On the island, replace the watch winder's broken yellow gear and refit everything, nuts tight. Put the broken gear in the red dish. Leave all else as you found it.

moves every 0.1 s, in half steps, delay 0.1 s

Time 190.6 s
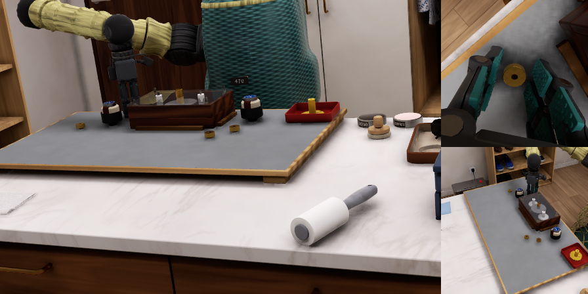C516 R418618770500600500519500402038e339549860

R501500498500500500474
hold
hold
R502498501
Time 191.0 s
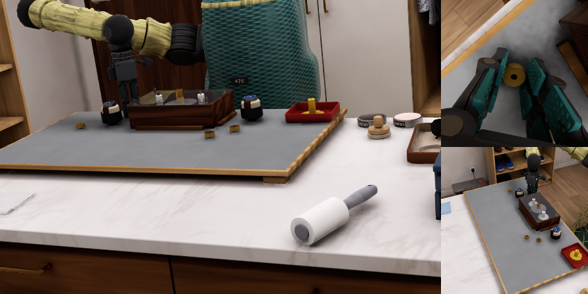C516 R418618770500600500519500402023e339549859

hold
hold
hold
R500486500500474500500e497508501
R500472500500446500500e497508501
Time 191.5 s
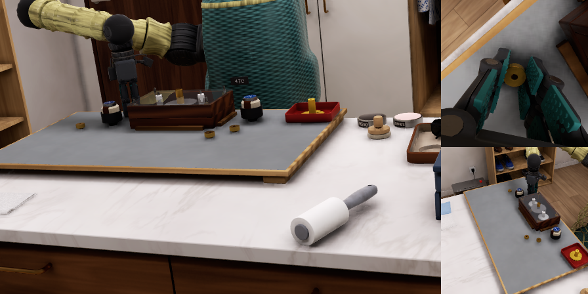C516 R418617770500600500527500404023e339549860

R504456498500422500500e500500500
R509444497500406500500e503496495
R524438492502400501500e509494480
R537438484500398500500
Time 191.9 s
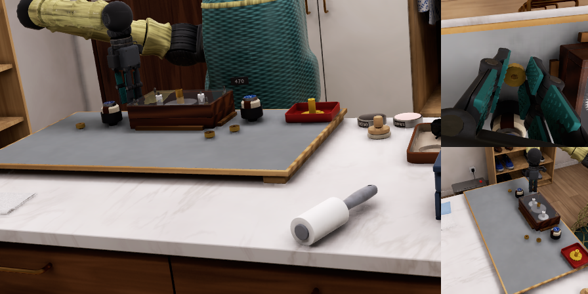C516 R420605769500600500581500442023e339549858

R548442479500398500500
R553446478500398500500e526484450
R556454478500398500500e527492446
R553464475500402500500e526496447
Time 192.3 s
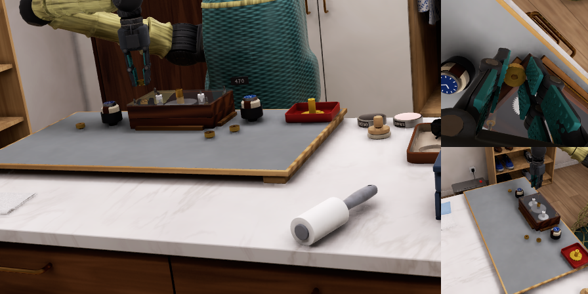C516 R431594764500600500599500516023e345545848

R542478480500416500500e520502456
R529490489500434500500e513506470
R515498496500464500500
R503500499500488500500
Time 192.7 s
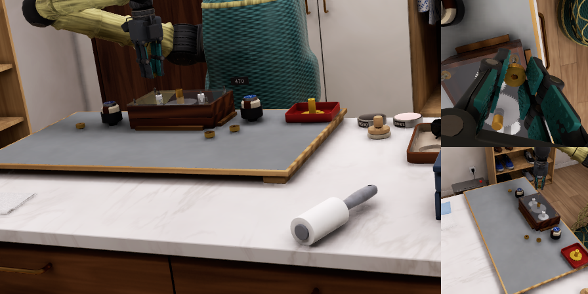C516 R438591762500600500580500561023e349546841

hold
hold
hold
hold
R498518499
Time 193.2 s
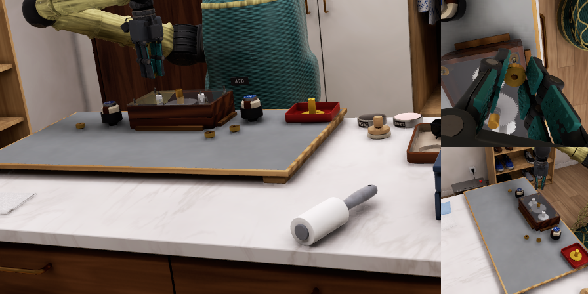C516 R438591762500600500579500562023e349546841

R496536499
R496540499
R500532500
R502522501
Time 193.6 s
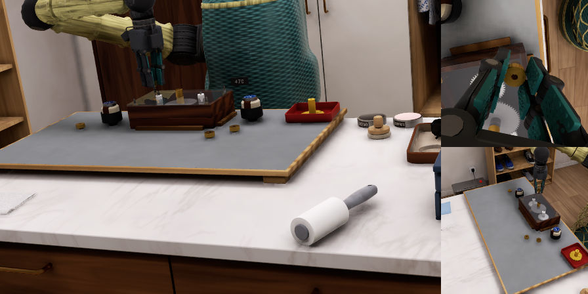C516 R437598761500600500579500562023e347548840

R500514500500508500500
R500506500500544500500e499498502
R500500500500582500500
R500500500500598500500
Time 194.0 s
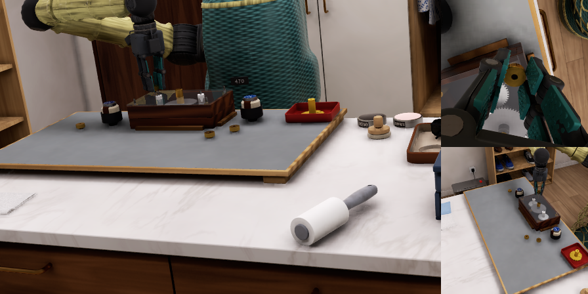C516 R437600761500600500594500533023e348547841

R500500500500602500500e507474512
R498500499500604500500
R498500499500602500500e509472511
R498500499500602500500
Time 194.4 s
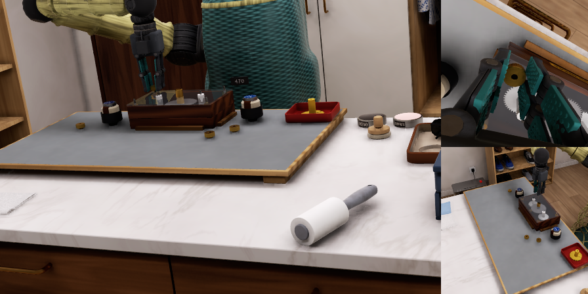C516 R437600761500600500590500457023e349541843

R498500499500604500500e512470511
R498500499500606500500
R498500499500606500500e514466512
R498500499499606502500
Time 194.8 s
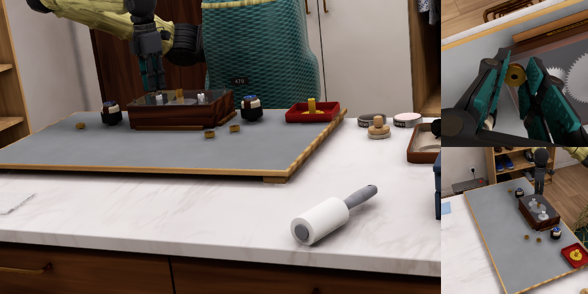C516 R437600761501600500532500405023e352534846

R498500499500608500500e518464512
R497500501500606500500
R497500501500606500500e523462513
R497500501502608501500
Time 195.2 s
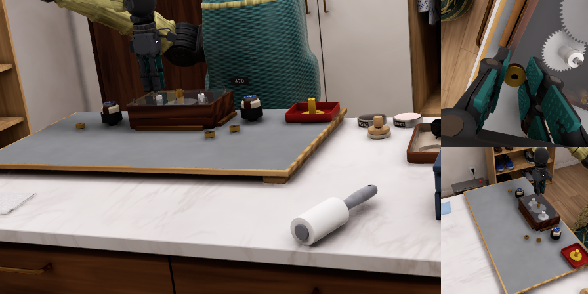C516 R438600761501600500453500412022e357525849

R497500501502608501500e528458512
R497500501502606501500
R497500501502606501500e533454512
R497500501502610501500
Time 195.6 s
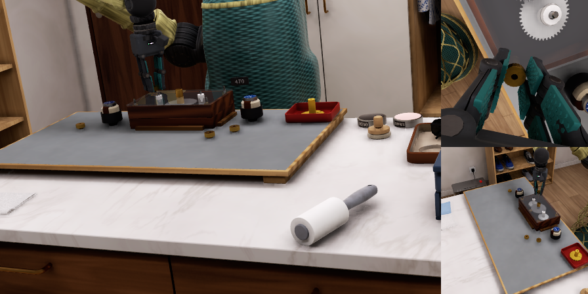C516 R438600761501600500403501474022e363516852

R497500501500612500500e543448515
R497500501502612501500e546448514
R497500501502612501500
R497500501500614500500e559442516
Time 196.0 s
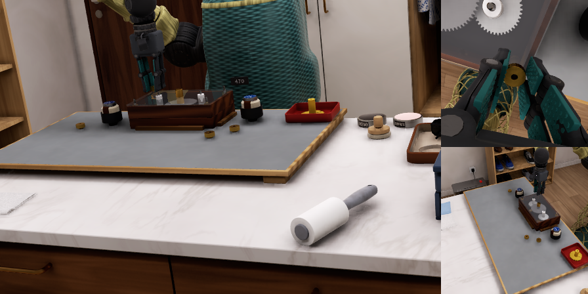C516 R438601761501600500417501556022e374504855

R497500501500616500500
R497500501500618500500e578438514
R497498501499618502500e585440514
R497498501501618503500
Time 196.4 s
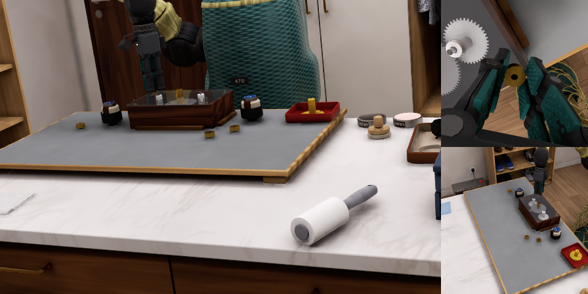C516 R438601761501600500492500600022e389491859

R497498501502618501500e604442510
R497498501499616502500e605450508
R497498501501614503500
R497498501501594503500e598464501
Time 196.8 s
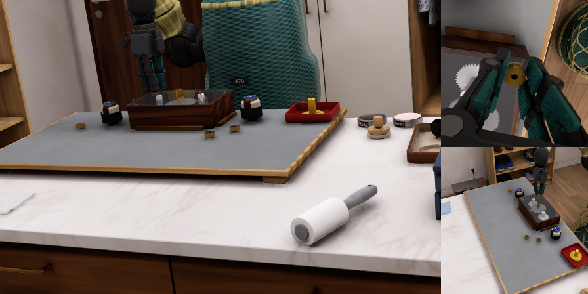C516 R438601762501600500572499569022e412480860

R497498501501570503500
R497498501500558500500
R497498501499554502500
R497496501501538503500e570486496
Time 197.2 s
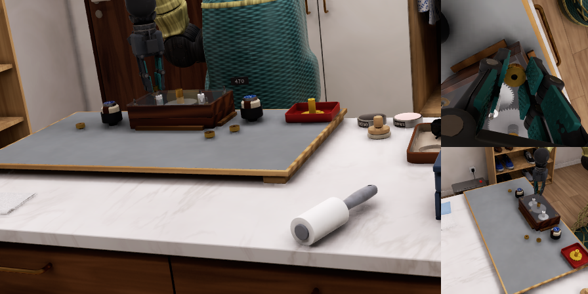C516 R438601762501600500596499527022e427476860

hold
hold
R497496501500500500514
hold
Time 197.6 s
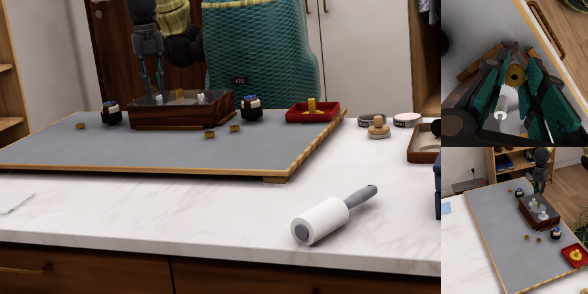C516 R438601762501600500598499520025e431475860

hold
hold
hold
R500500500499466502500
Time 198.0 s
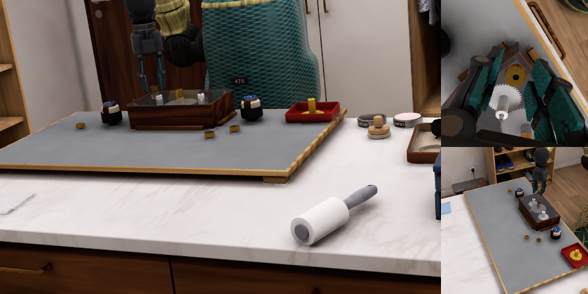C516 R437601762501600500598499520037e431475860

R500500500501420503500e424516502
R500502500502396501500
R498502499501390498500e387536499
R503500499500388500500e386544498
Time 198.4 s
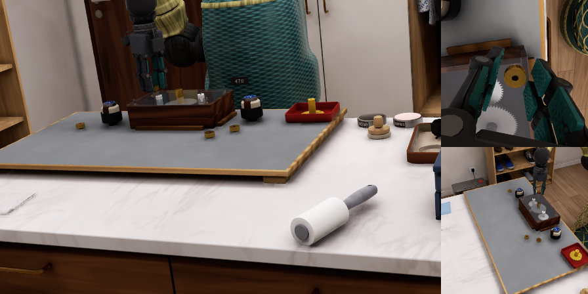C516 R437601761500600500560500580037e411480860

R502500501500390500500
R500500500502390501500e402552492
R501500498502390501500
R500502500500390500500e412558487
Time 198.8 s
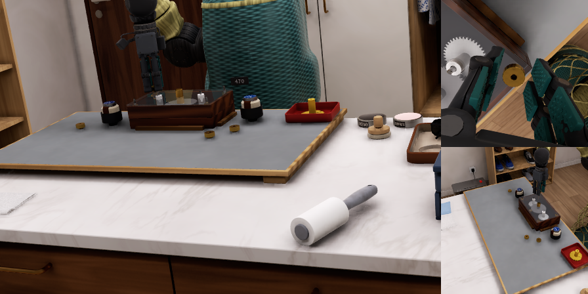C516 R437601761500600500480500598037e390491859

R502500501500390500500
R500500500500390500500e428560485
R503500499502390501500
R500502500502390501500e442558482
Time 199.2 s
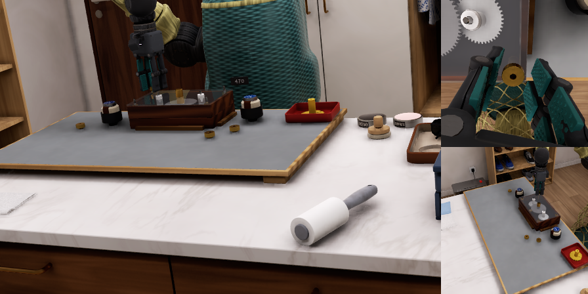C516 R437600761500600500413500550037e374503856

R502500501500388500500
R500500500501390498500e451556484
R503500499502390501500
R503502499500390500500e463552483
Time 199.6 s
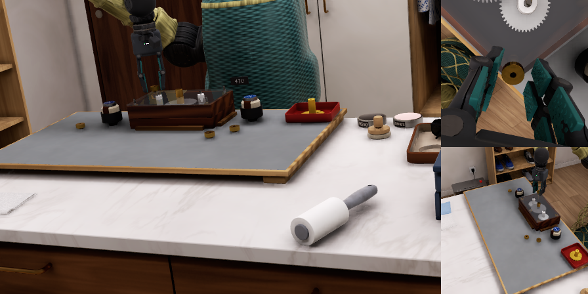C516 R437600761500600500406500467037e363515852

R502500501500392500500
R499500502500396500500e471546485
R503500499500396500500
R501502498500394500500e477542484
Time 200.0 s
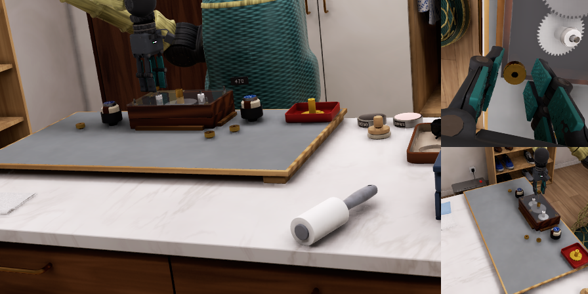C516 R437600761500600500459500409037e357525849

R500500500500394500500
R500500500500394500500e480540487
R502500501500394500500
R503500499500394500500e485536487
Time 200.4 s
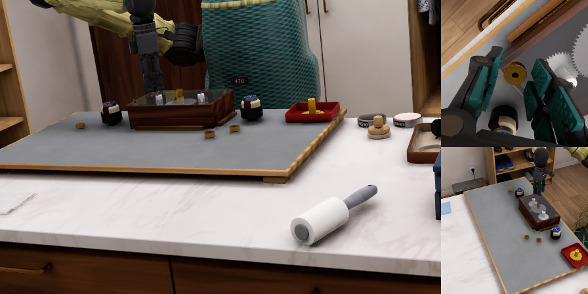C516 R437600761500600500538500408037e352534846

R503500499500394500500
R500500500500394500500e487536487
R500500500500394500500
R500500500500394500500e489532488
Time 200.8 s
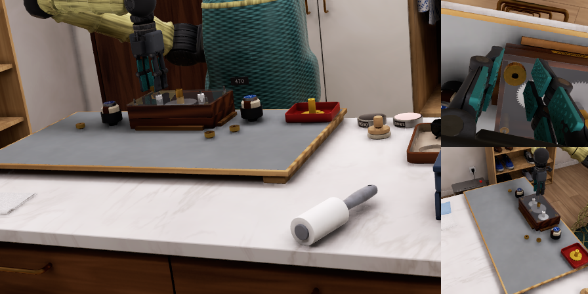C516 R437600761500600500593500464037e349541844

R502500501499394502500
R502500501499402502476e491530489
R502500501500440500500
hold
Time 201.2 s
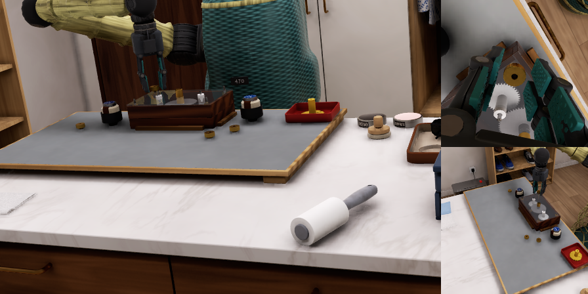C516 R437600762500600500596500530024e347547841

hold
R500500500500508500500
R500500500500546500500
R500500500500586500500e507478507
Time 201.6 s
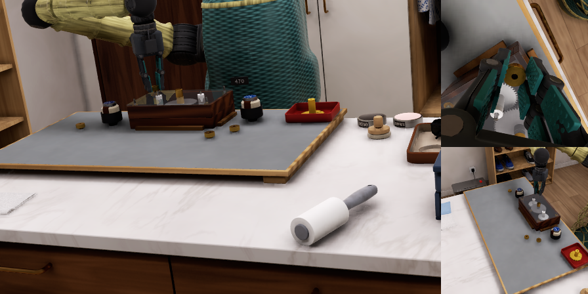C516 R437600761500600500599500516022e348545842

R500500500500604500500
R500500500500606500500
R500500500500606500500e512468511
R500500500500606500500
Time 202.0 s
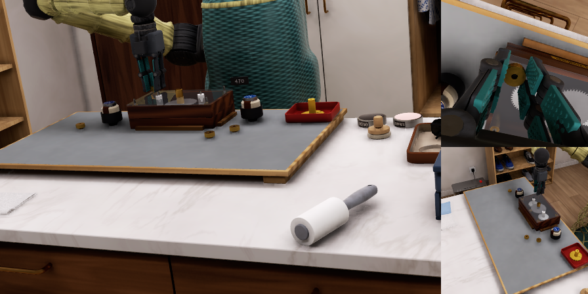C516 R437600761500600500581500441022e350539844

R500500500500606500500e515468510
R500500500500606500500
R500500500500606500500e517464511
R500498500500606500500
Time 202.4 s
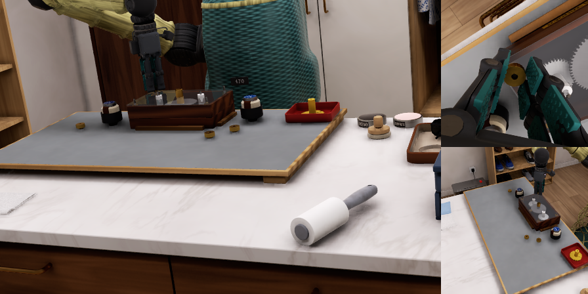C516 R437600761500600500513500401022e354531847

R500498500500606500500e520462513
R500498500500606500500
R500498500500606500500e524460514
R500498500500606500500
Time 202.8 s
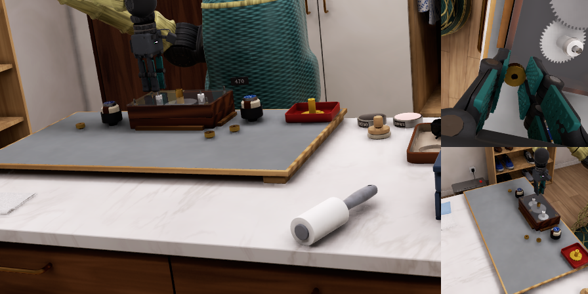C516 R438600761500600500437500422022e358523850

R500498500500608500500e530456513
R500498500500610500500
R500498500500610500500e539450514
R500498500500610500500
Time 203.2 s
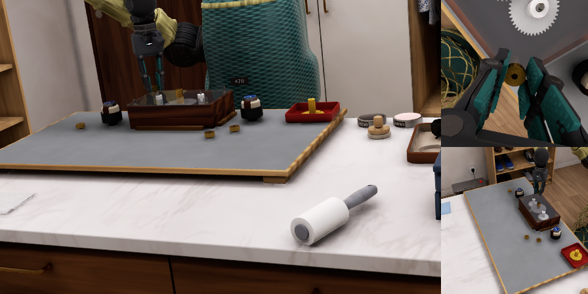C516 R438601761500600500400500495022e366512853

R500498500500610500500e548446515
R500498500500612500500
R500498500500612500500e559444516
R500498500500612500500
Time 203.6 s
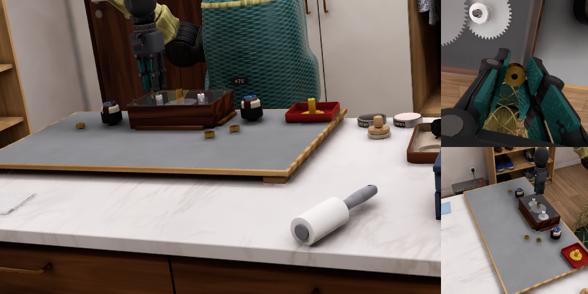C516 R438601761500600500430500572022e378500856

R500498500500610500500e572442515
R500498500500610500500e579444512
R500498500500610500500e586444512
R500496500499612502500e594446510
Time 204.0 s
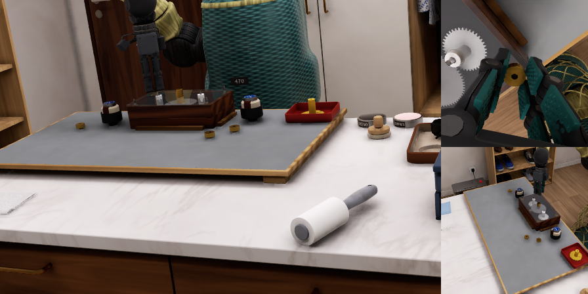C516 R438601761501600500508500600022e394488859

R502496501499612502500
R502496501500612500500e612454506
R500496500502604501500e605462501
R500496500501592503500e597470500
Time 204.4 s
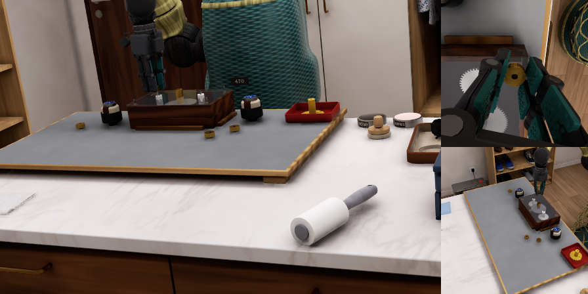C516 R438601761501600500579499561022e417478860

R500496500501580503500
R500494500499562502500e585482499
R500494500499530502500
hold
